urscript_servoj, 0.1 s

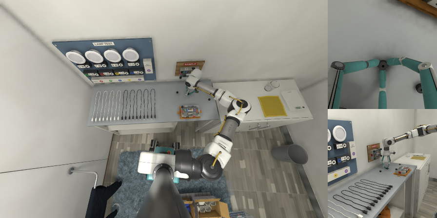R joints 89 36 -102 91 85 -76 -34, 662 -176 14, 0 0 -100, 0 100 0, 16, tips 0 -14 199, 14 8 199, -12 7 199. Torso joints 341. Base. Camera 108 5 1042, 34 4 -94, 10 -99 0
servoj([1.5490, 0.6354, -1.7719, 1.5923, 1.4906, -1.3213, -0.5994])
rq_move(231)
set_thumb([0.000, -0.014, 0.199])
set_index([0.014, 0.008, 0.199])
set_middle([-0.012, 0.007, 0.199])
set_torso([0.341])
set_base([0.000, 0.000, 0.0000])

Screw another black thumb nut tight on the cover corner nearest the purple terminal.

servoj([1.5507, 0.6365, -1.7711, 1.5945, 1.4912, -1.3231, -0.5984])
rq_move(253)
set_thumb([0.000, -0.006, 0.197])
set_index([0.003, 0.001, 0.195])
set_middle([0.000, -0.001, 0.195])
